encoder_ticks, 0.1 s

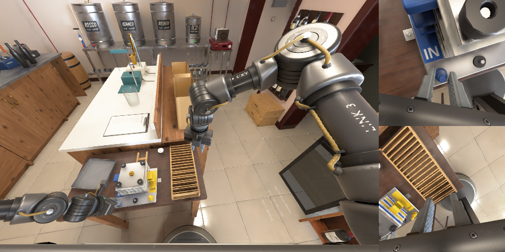R joints 110 2 -119 105 -58 13 26, 464 -37 1121, 0 0 -100, -26 -97 0, 30. L joints 49 71 -115 120 -7 -39 82, 305 379 876, 32 -13 -94, -38 -93 0, 24. Torso joints 919. Base. Head 0 46. Camera 131 1 1616, 70 0 -72, 0 -100 0
3298,2068,695,3239,1389,2191,2349,30,2608,2857,738,3418,1970,1603,2984,24,919,0,0,2048,2049,2569

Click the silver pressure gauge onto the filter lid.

3298,2068,695,3241,1389,2190,2350,30,2639,2888,751,3471,1912,1585,3014,56,919,0,0,2048,2048,2569
